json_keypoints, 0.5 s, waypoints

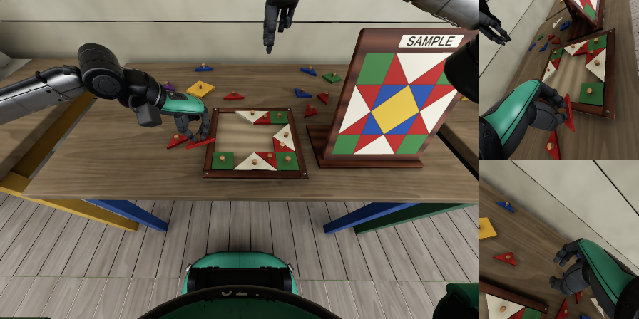R 704 -85 204, 0 -1 -100, 100 -8 0, 29, tips 15 25 124, 24 69 125, 6 69 125, -10 40 66, -21 39 60. L 461 112 83, -1 0 -100, -62 78 1, 4, tips 16 -35 124, 24 -56 126, 6 -54 126, -10 -41 58, -21 -41 53. Base. Head 0 44. Camera 171 0 404, 55 0 -83, 0 -100 0
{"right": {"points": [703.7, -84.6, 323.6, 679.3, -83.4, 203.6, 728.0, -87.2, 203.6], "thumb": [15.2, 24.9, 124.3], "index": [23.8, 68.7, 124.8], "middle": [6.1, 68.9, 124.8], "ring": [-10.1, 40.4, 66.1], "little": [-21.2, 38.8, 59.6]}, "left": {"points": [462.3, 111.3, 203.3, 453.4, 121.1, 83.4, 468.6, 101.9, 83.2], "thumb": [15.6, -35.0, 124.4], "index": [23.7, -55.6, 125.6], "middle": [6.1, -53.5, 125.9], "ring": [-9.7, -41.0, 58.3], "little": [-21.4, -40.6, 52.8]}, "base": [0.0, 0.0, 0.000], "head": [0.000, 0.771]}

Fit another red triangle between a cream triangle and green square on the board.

{"right": {"points": [703.5, -84.4, 322.6, 678.9, -83.3, 202.6, 728.0, -87.1, 202.6], "thumb": [15.6, 24.4, 124.3], "index": [23.9, 69.2, 124.8], "middle": [6.1, 68.9, 124.7], "ring": [-10.1, 40.4, 66.3], "little": [-20.8, 38.8, 59.6]}, "left": {"points": [514.0, -34.3, 202.7, 505.8, -27.9, 82.8, 521.8, -40.0, 82.7], "thumb": [16.3, -42.4, 122.2], "index": [23.3, -52.5, 124.3], "middle": [5.9, -49.7, 124.3], "ring": [-9.8, -41.3, 58.1], "little": [-21.4, -41.6, 51.8]}, "base": [-0.1, 0.0, 0.000]}
